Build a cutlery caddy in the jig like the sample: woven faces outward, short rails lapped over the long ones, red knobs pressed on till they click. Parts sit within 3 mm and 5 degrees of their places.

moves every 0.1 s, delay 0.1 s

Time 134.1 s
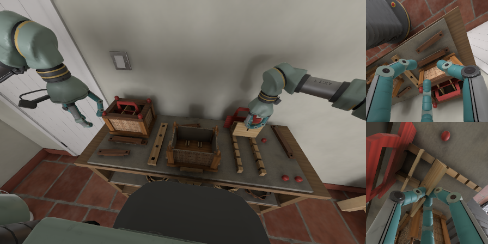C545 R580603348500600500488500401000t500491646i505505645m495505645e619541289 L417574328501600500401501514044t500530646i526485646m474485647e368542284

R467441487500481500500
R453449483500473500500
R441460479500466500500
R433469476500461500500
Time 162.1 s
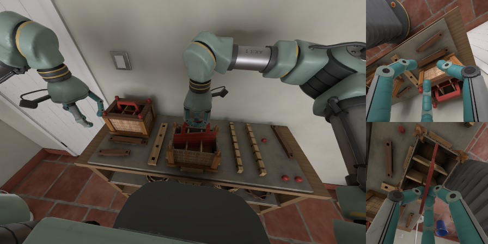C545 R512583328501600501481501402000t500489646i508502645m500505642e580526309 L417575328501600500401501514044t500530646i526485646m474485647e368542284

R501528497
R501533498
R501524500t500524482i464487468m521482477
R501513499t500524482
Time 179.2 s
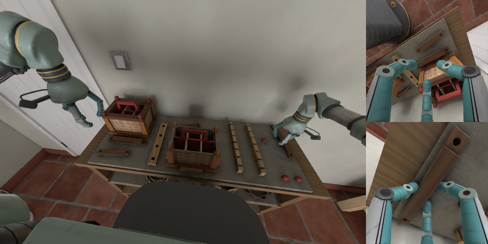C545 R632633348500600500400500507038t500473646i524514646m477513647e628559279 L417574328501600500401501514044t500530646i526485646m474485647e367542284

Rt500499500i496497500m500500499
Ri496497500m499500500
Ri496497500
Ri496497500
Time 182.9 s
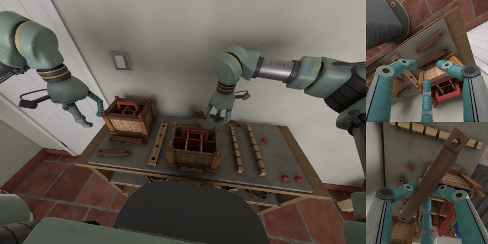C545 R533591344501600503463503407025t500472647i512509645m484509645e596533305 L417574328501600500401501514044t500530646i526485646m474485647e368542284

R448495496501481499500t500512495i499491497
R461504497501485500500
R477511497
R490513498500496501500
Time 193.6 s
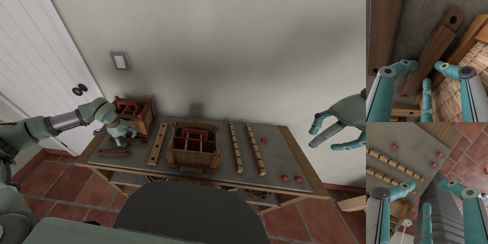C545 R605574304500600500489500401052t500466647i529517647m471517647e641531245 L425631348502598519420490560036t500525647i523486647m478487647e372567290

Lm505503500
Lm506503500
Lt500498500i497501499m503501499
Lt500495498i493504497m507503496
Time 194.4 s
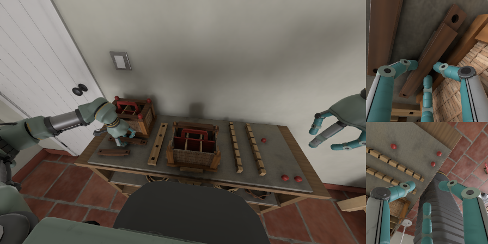C545 R605574304500600500489500401052t500466647i529517647m471517647e641531245 L425631348502598519420490560028t500521645i524487646m484494645e372567290

hold
L500491499m508500498
L500481499
L500464499
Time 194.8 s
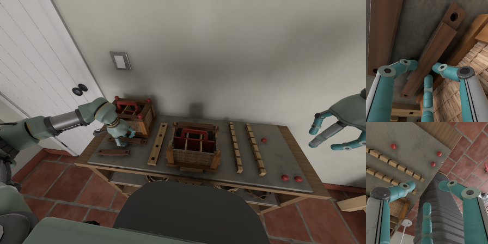C545 R605574304500600500489500401052t500466647i529517647m471517647e641531245 L425631348502598519420490560026t500520645i524487646m485495644e372567290

L501450499
L505439497i487507495
L513436494e504471511
L526440489499500500500m508499497e511473519
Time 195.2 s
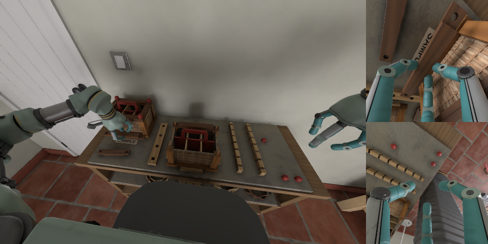C545 R605574304500600500489500401052t500466647i529517647m471517647e641531245 L426617348502598519420490560026t500520645i524487646m485495645e371561291

L539447484498500500500
L551458480497500500500
L558467477497501500500i488506495
L562476475496501501500
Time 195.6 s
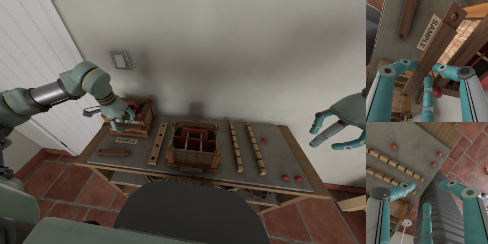C545 R605574304500600500489500401052t500466647i529517647m471517647e641531245 L437597344502598517420491560026t500520645i524487646m486495645e376552298

L564482474i487506495
L565486474497500500500m508498497
L565489474497500500500
L565490474496500500500
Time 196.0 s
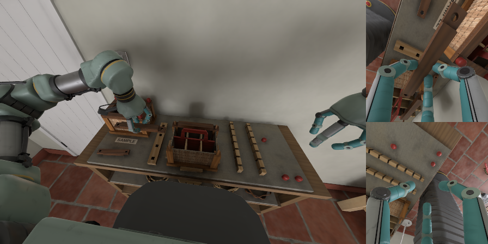C545 R605574304500600500489500401052t500466647i529517647m471517647e641531245 L458591336501599514421492561026t500520645i524487646m486495644e391548312

L565491474496501500500
L565492474t500498499
L565492473497501500500
L565492473497500500500
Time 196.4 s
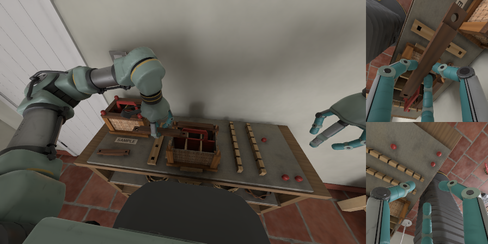C545 R605574304500600500489500401052t500466647i529517647m471517647e641531245 L481588327501600510421495561026t500520644i524487646m486495644e412546324

L564493474496500500500
L556500477
L545508481498501500500
L528514487
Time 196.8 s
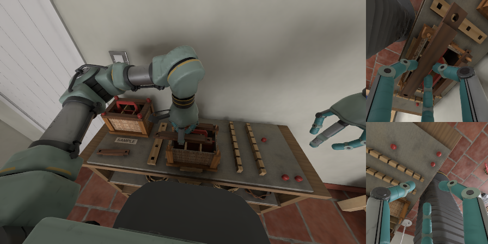C545 R605574304500600500489500401052t500466647i529517647m471517647e641531245 L503586318500600506421496562026t500520644i524487646m486495644e437545331

L514515493499500499500
L503510497m508498497
L499505499
hold
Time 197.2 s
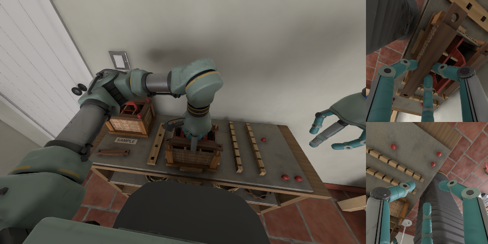C545 R604574304500600500489500401052t500466647i529517647m471517647e640531245 L510591315500600505421497562026t500520644i524487646m486495644e444549331

hold
hold
Lm508498498
L499499498501500500500
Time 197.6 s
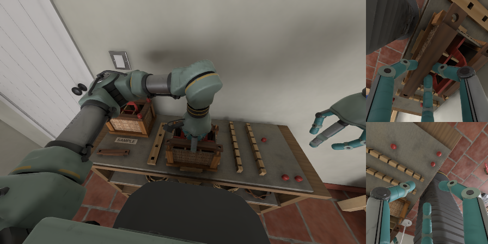C545 R604574304500600500489500401052t500466647i529517647m471517647e641531245 L510591315501600505421498562026t500520644i524487646m486494644e444549331

L500501498502499500500
L500503498
L500504498
L499505499
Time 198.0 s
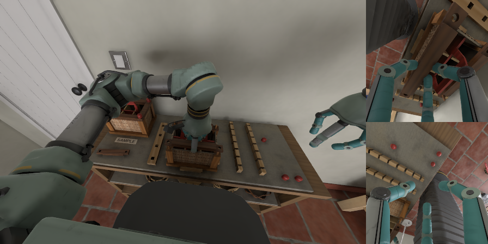C545 R604574304500600500489500401052t500466647i529517647m471517647e641531245 L511592315501600506421497561026t500520644i524487646m486494645e445549331

L499505499
L499505499
L499505499
L499505499
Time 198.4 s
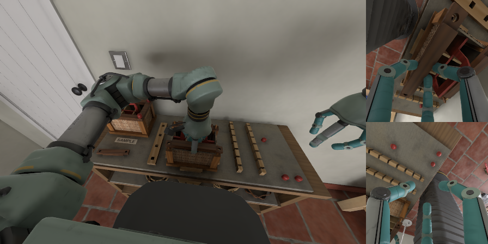C545 R604574304500600500489500401052t500466647i529517647m471517647e641531245 L511594315501600506421497561026t500520644i524487646m486494645e445551331

L499506499t500499500e499509500
L498506499e499511500
L498506499e499510500
L498506499m508497497e499508500
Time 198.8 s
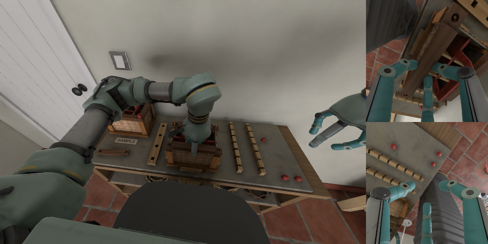C545 R604574304500600500489500401052t500466647i529517647m471517647e641531245 L511597315501600506421497561026t500520645i524487646m486494645e445554331

L499505499e499505500
L499504499
L499505498t500497498m507502497
L499506498
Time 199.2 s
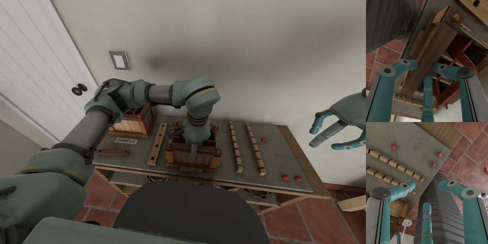C545 R604574304500600500489500401052t500466647i529517647m471517647e641531245 L511599315501600506421497561026t500520645i524487646m486494644e445556331

L499505499t500497499i488506496
L499503500m508500497
hold
hold
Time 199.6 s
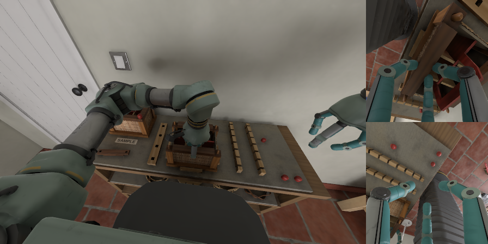C545 R604574304500600500489500401052t500466647i529517647m471517647e641531245 L511602315501600506421497561026t500520644i524487646m486496644e445558331

Li488507495
hold
Lm507499498
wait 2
L498500499
hold
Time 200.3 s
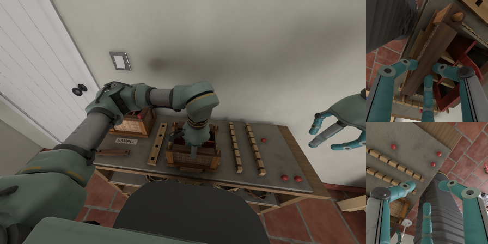C545 R604574304500600500489500401052t500466647i529517647m471517647e641531245 L511602315501600506421497561026t500520645i525487646m486495644e445558331

Lm508499497
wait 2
Lt500499499i494503498m504499499
Lt500501500i499500500m500500501
Lt500502500i501499500m499499500
Lt500503500i502499500m497498500
Lt500504501i503498500m497497500
Lt500509501i507496500m488492501
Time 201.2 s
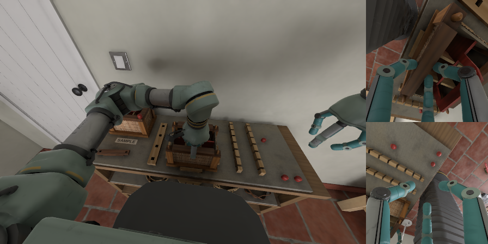C545 R604574304500600500489500401052t500466647i529517647m471517647e641531245 L510602315501600506421497561029t500522645i526486647m484495644e444558331

Lt500510502m488491502
Lt500508501i503498500m490492502
Lt500505501i498500500m495494501
hold
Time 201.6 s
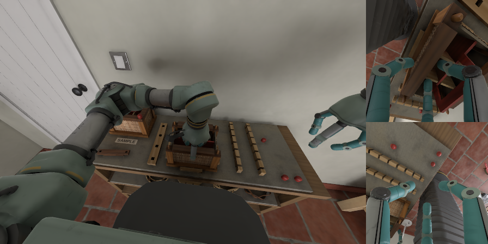C545 R604574304500600500489500401052t500466647i529517647m471517647e641531245 L510602315501600506421497561049t500531646i532482647m473487646e444558331

Lm498498500
Lm499499500
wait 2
L499492499t500499500i499501500m501500500
L499484499
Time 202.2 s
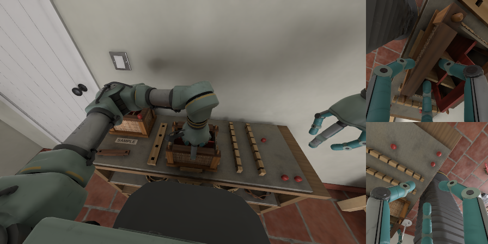C545 R604574304500600500489500401052t500466647i529517647m471517647e641531245 L510602315501600506421497561052t500534647i529483647m471483646e444558331

L499469501
L498460504500502500500
L497457515499507500500
L496464528499513501500
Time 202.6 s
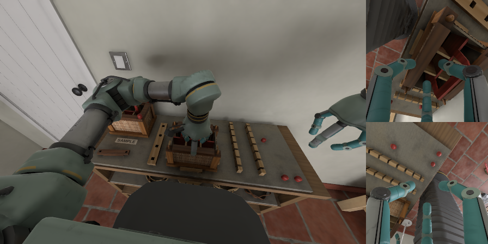C545 R604574304500600500489500401052t500466647i529517647m471517647e641531245 L510594316501600506421497561050t500533647i528484647m472483646e445552331

L495476541499518501500
L494487548499521501500
L494496551498522501500
L494501551498522501500
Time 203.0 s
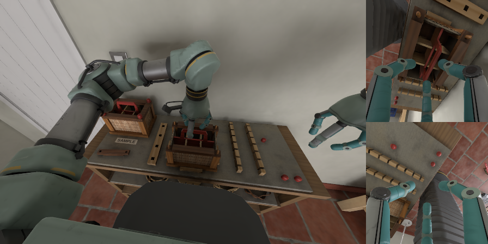C545 R604574304500600500489500401052t500466647i529517647m471517647e641531245 L509585328501600505434497575050t500533647i528484647m472483646e441542331

L494504551499522501500
L494505551499523500500
L494507551499523500500
L494511551499523500500
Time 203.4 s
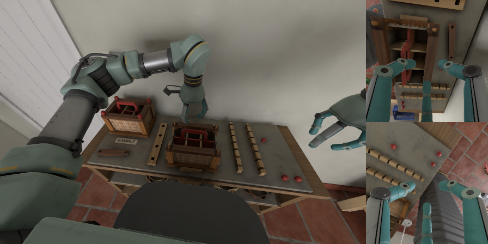C545 R604574304500600500489500401052t500466647i529517647m471517647e641531245 L508586345500600502455498589050t500533647i528484647m472483646e439538330

L494518550499522500500
L494526547500521500500
L495537536500517500500
L497547523500511500500
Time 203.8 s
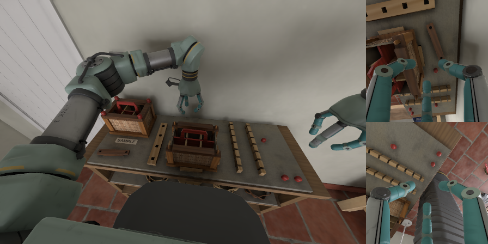C545 R604574303500600500489500401052t500466647i529517647m471517647e641531245 L506592363500600500480500598050t500533647i528484647m472483646e443539330

L498554511500506500500e508540503
L499556503
L499552499
L499547499
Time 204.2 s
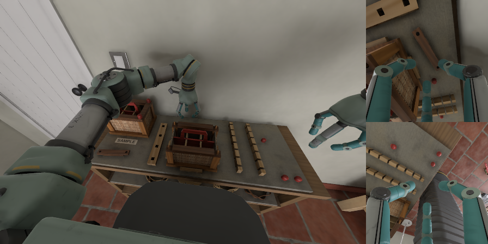C545 R604575303500600500489500401052t500466647i529517647m471517647e641531245 L506609369500600499490501600050t500533647i528484647m472483646e446550331

L499535499
L499523499
L498511499
hold
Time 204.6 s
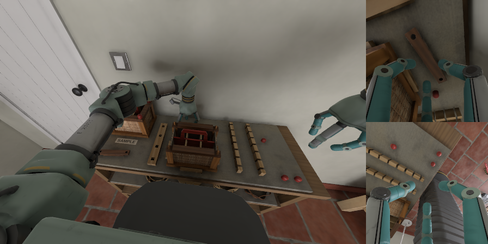C545 R604575303500600500489500401052t500466647i529517647m471517647e641531245 L506623369500600499490501600050t500533647i528484647m472483646e446559331

hold
hold
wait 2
L499503498500499500500
L499509498
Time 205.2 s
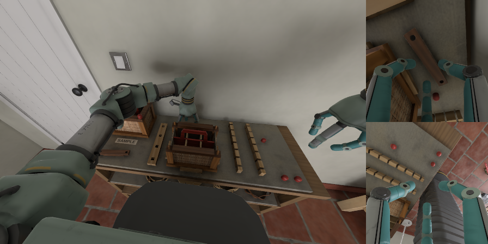C545 R604575303500600500489500401052t500466647i529517647m471517647e641531245 L506624369500600499490501600050t500533647i528484647m472483646e446560331

L499517498
L499520498
L499519498
L499514499501499500500
